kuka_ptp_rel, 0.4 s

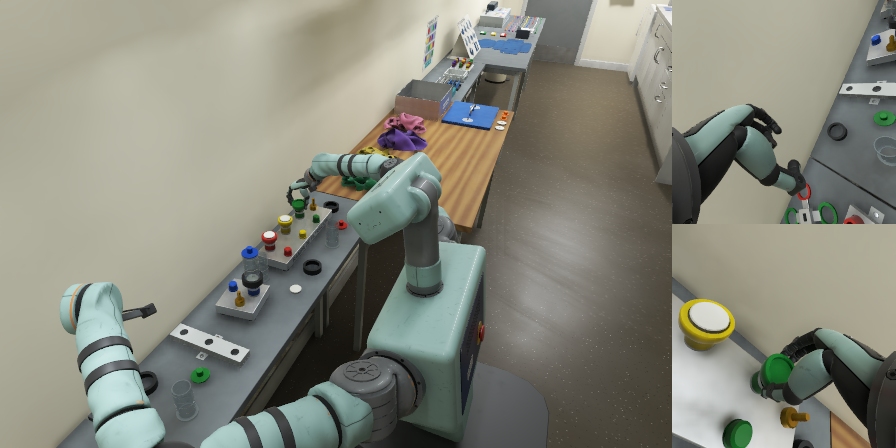R joints 84 78 -94 50 134 -43 -3, 628 -561 895, 1 0 -100, 100 -8 1, 41, tips 13 11 104, 17 65 105, 2 65 104. L joints 89 83 -57 95 118 -79 32, 573 299 1076, 0 0 -100, -90 44 0, 29, tips 13 -11 91, 13 -68 92, 5 -36 62. Torso joints 195. Base. Camera -52 687 1764, 33 -76 -56, -91 -40 2

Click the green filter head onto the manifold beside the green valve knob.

R: PTP_REL {A1 -0.90, A2 -0.65, A3 0.57, A4 -0.99, A5 0.48, A6 0.18, A7 -0.90}
R: GRIP(25.8)
L: PTP_REL {A1 0.14, A2 -0.19, A3 -0.05, A4 -0.09, A5 -0.05, A6 -0.13, A7 0.16}
L: GRIP(28.6)
